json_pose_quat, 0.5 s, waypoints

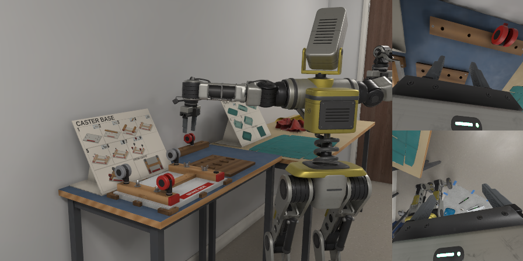R 291 -408 319, 0 0 -100, 0 -100 0, 110. L 409 502 144, 5 7 -100, 76 -65 -1, 59. Base. Camera -1447 665 506, 98 -10 -19, -11 -99 0
{"right": {"position": [0.291, -0.408, 0.319], "rotation": [0.000, 1.000, 0.000, 0.000], "gripper": 0.110}, "left": {"position": [0.409, 0.502, 0.144], "rotation": [0.020, -0.909, -0.415, -0.036], "gripper": 0.059}, "base": [0.000, 0.000, 0.000]}

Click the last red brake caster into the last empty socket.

{"right": {"position": [0.291, -0.409, 0.319]}, "left": {"position": [0.537, 0.486, 0.121], "rotation": [0.014, -0.909, -0.415, -0.032]}}
